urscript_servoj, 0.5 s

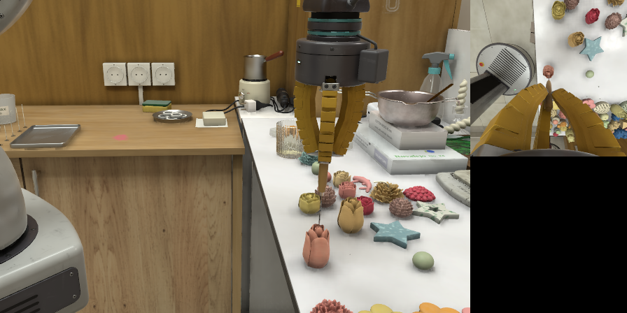R joints 30 31 98 51 90, 434 -214 169, 0 0 -100, 87 -49 0, 9. Torso joints 431. Camera -61 -494 360, 71 62 -33, 66 -75 1
servoj([0.5207, 0.5366, 1.7064, 0.8955, 1.5662])
rq_move(231)
set_torso([0.431])

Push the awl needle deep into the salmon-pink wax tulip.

servoj([0.5212, 0.5504, 1.7205, 0.8688, 1.5657])
rq_move(240)
